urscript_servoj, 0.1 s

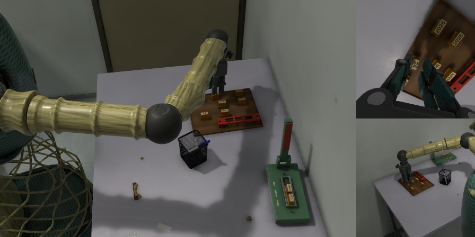R joints 89 32 83 84 -90 -83 49, 851 -114 74, 0 0 -100, 5 -100 0, 25. Torso joints 585. Base. Camera 334 -1285 1340, 19 63 -75, 94 -34 -5
servoj([1.5490, 0.5576, 1.4525, 1.4642, -1.5740, -1.4441, 0.8606])
rq_move(199)
set_torso([0.585])
set_base([0.000, 0.000, 0.0000])

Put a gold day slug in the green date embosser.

servoj([1.5392, 0.5539, 1.4392, 1.4584, -1.5794, -1.4254, 0.8594])
rq_move(206)
set_base([0.000, 0.000, 0.0002])
